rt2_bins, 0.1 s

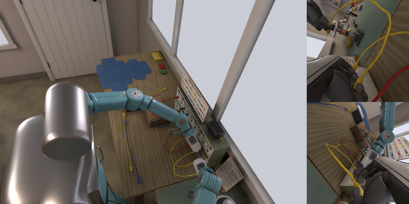R 595 -96 916, 42 -2 -91, 4 100 0, 2, tips 17 34 106, 18 57 107, 6 45 63. L 662 53 818, 43 -5 -90, -7 99 -9, 1, tips 20 -35 105, 18 -58 108, 7 -45 63. Base. Camera 234 -386 1800, 22 65 -73, 96 -29 3

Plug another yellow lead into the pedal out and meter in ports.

0 128 128 128 128 128 128 255 128 128 128 128 128 128 128 128 128 126 128 128 128 128 127 248 128 129 128 128 127 128 128 128 128 128 128 128
